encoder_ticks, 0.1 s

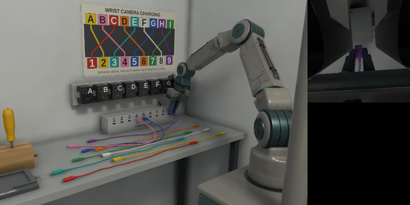R joints 35 40 31 88 -18 39 -2, 679 -122 65, 33 7 -94, 3 -100 -6, 15. Torso joints 457. Camera -348 766 401, 78 -59 -21, -60 -80 2
2443,2500,2402,3054,1841,2492,2028,15,457

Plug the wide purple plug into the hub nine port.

2437,2511,2400,3039,1839,2485,2029,0,457
